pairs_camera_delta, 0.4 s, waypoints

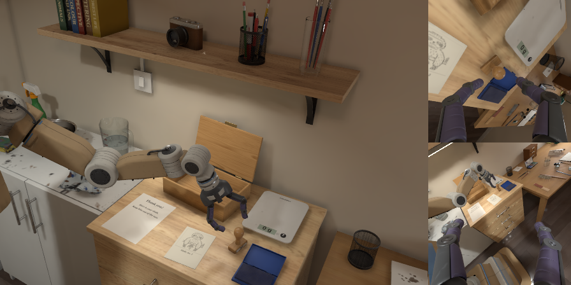R -427 180 686, 65 23 72, 36 75 -56, 126, tips 0 -74 146, 0 74 147. L 55 233 1153, 44 79 43, 87 -50 2, 59, tips 0 38 146, 0 -38 146. Camera 889, 3 -86 -51

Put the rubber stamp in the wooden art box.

R: position x=+0 y=+0 z=+0 rotation rx=+0.0 ry=+0.0 rz=+0.0 | L: position x=+16 y=+29 z=+15 rotation rx=+0.0 ry=+0.0 rz=+0.2 grip=-14 thumb thumb_x=+0 thumb_y=-8 thumb_z=+0 index index_x=+0 index_y=+8 index_z=+0
